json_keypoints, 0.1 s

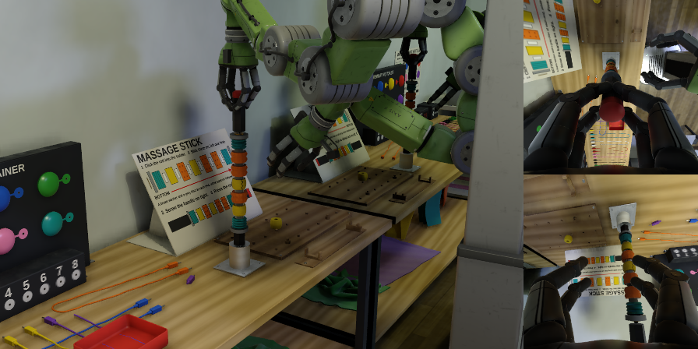R 412 -189 1008, 60 -14 -79, 23 97 0, 62, tips 18 -40 147, 18 39 147, -18 39 147, -18 -39 147. L 533 -163 1149, 0 0 -100, -99 13 0, 0, tips 19 10 145, 18 -6 146, -18 -6 147, -18 6 146. Base. Camera -235 1155 1414, 45 -85 -28, -88 -47 0
{"right": {"points": [339.4, -172.7, 1102.3, 402.4, -229.6, 1008.0, 421.0, -149.4, 1008.0], "thumb": [18.4, -39.5, 146.6], "index": [18.4, 38.8, 146.8], "middle": [-18.4, 38.8, 146.8], "ring": [-18.4, -38.8, 146.8]}, "left": {"points": [532.5, -162.9, 1269.2, 522.7, -162.0, 1149.1, 542.5, -164.5, 1149.2], "thumb": [18.8, 9.7, 145.1], "index": [18.4, -6.3, 145.5], "middle": [-18.4, -5.9, 146.7], "ring": [-18.4, 6.3, 145.9]}, "base": [0.0, 0.0, 0.000]}

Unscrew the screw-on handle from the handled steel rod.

{"right": {"points": [339.1, -172.4, 1102.4, 402.0, -229.7, 1008.2, 420.8, -149.0, 1008.2], "thumb": [18.4, -39.2, 146.7], "index": [18.4, 39.2, 146.8], "middle": [-18.4, 39.2, 146.8], "ring": [-18.4, -39.2, 146.8]}, "left": {"points": [531.1, -162.9, 1269.2, 521.1, -163.7, 1149.2, 541.1, -162.3, 1149.2], "thumb": [18.3, 2.5, 141.7], "index": [18.4, 6.8, 138.8], "middle": [-18.4, 11.4, 138.4], "ring": [-18.4, -9.6, 137.9]}, "base": [-0.1, 0.0, 0.000]}
